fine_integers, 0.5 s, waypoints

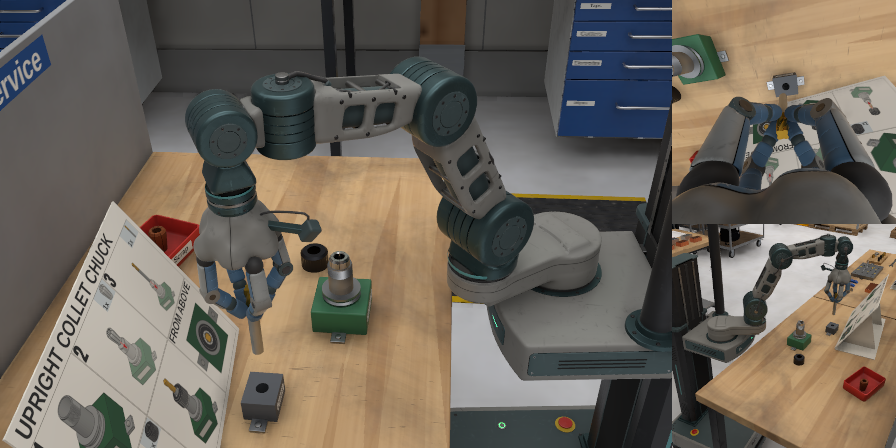R 547 291 193, 0 1 -100, 87 50 0, 10, tips 0 -17 156, 15 0 156, 0 11 156, -13 0 156. Base. Camera 381 1015 834, 5 -81 -58, -100 -2 -5
54679,29118,19303,-15759,-27123,-90,950,0,-1729,15649,1465,0,15627,0,1121,15647,-1318,0,15608,0,0,0

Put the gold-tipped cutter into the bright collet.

49892,21449,24196,-15785,-27141,-75,0,0,71,14645,-1135,0,13911,0,-1513,13791,1306,0,13965,-9,-1,-1
